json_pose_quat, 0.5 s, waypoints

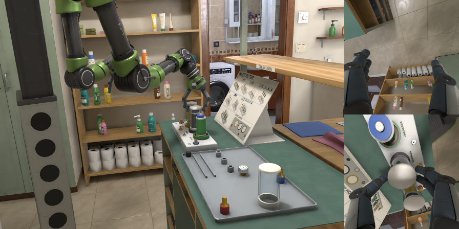R 540 -10 1005, -5 3 -100, -83 56 5, 56, tips 0 -37 145, 12 37 147, -12 37 147. L 344 462 1051, 17 10 -98, -78 62 -7, 126, tips 0 75 145, 12 -74 147, -12 -74 147. Base. Camera -161 -1171 1345, 43 86 -26, 89 -46 -5
{"right": {"position": [0.540, -0.010, 1.005], "rotation": [0.015, 0.470, -0.882, -0.023], "gripper": 0.056, "thumb": [0.000, -0.037, 0.145], "index": [0.012, 0.037, 0.147], "middle": [-0.012, 0.037, 0.147]}, "left": {"position": [0.344, 0.462, 1.051], "rotation": [0.097, -0.437, 0.894, 0.008], "gripper": 0.126, "thumb": [0.000, 0.075, 0.145], "index": [0.012, -0.074, 0.147], "middle": [-0.012, -0.074, 0.147]}, "base": [0.000, 0.000, 0.000]}

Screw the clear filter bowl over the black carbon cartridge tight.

{"right": {"position": [0.541, -0.009, 1.005], "rotation": [0.015, 0.802, -0.597, -0.015], "thumb": [0.000, -0.036, 0.145], "index": [0.012, 0.036, 0.147]}, "left": {"rotation": [0.097, -0.437, 0.894, 0.009]}}
